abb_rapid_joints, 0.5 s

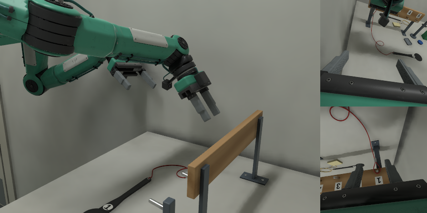R joints 72 -4 -94 59 -143 76 -88, 743 78 966, 58 -19 -79, 30 95 0, 50. L joints -14 12 2 132 -144 61 -14, 490 204 1001, 75 -44 -50, -42 -89 15, 110. Torso joints 777. Camera 845 -781 1258, -27 92 -30, 96 28 1
T_ROB_R: MoveAbsJ [72.1,-3.7,-94.4,59.2,-142.9,76.2,-88.3], vmax, fine, tool0;
T_ROB_R: g_MoveTo 50.3;
T_ROB_L: MoveAbsJ [-13.8,11.5,2.0,132.0,-144.0,61.5,-13.7], vmax, fine, tool0;
T_ROB_L: g_MoveTo 110.0;
Set_torso [776.7];

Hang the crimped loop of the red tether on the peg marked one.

T_ROB_R: MoveAbsJ [72.1,-4.1,-94.4,58.8,-142.7,76.3,-88.4], vmax, fine, tool0;
